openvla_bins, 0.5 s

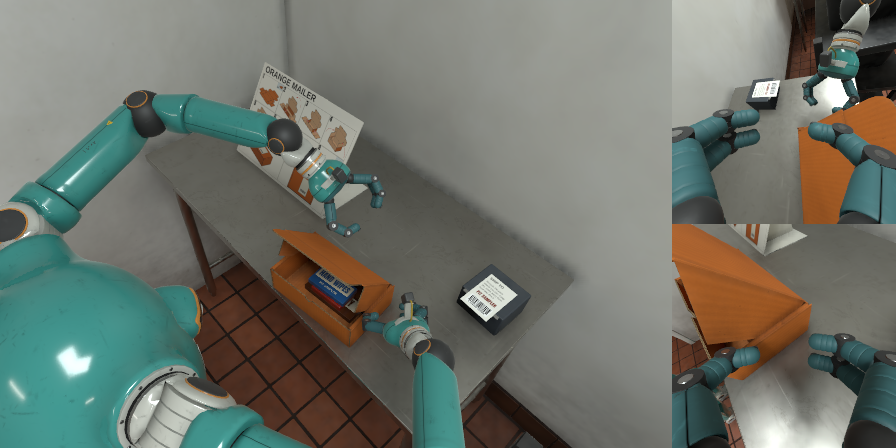R 114 194 1000, -22 -16 96, 97 -11 21, 47, tips 0 -33 129, 12 32 130, -12 32 131. L 68 -11 926, 72 66 22, -64 75 -17, 47, tips 0 33 129, 12 -32 131, -12 -32 131. Base. Camera 972, 2 -67 -74

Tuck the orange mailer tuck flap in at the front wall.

128 128 128 128 128 128 95 128 128 128 128 128 128 128 128 128 128 128 128 128 128 128 96 128 128 128 128 128 128 128 128 128 128 128 128
